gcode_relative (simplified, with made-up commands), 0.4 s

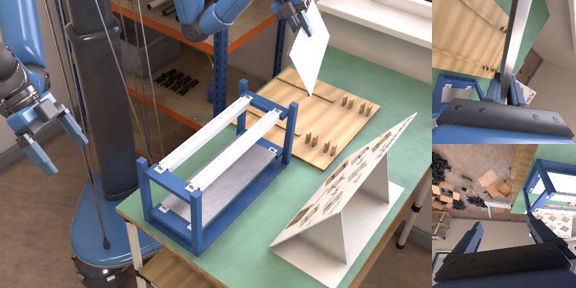R 606 -260 365, 51 31 -80, -64 76 -11, 94. L 382 491 326, 40 37 -84, 59 59 55, 18. Camera 1384 -329 1070, -64 34 -68, 46 89 1

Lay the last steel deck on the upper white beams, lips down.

T2 G91 G1 X54.1 Y-83.2 Z20.9 A4.8 B-5.0 C-15.2 S0.0
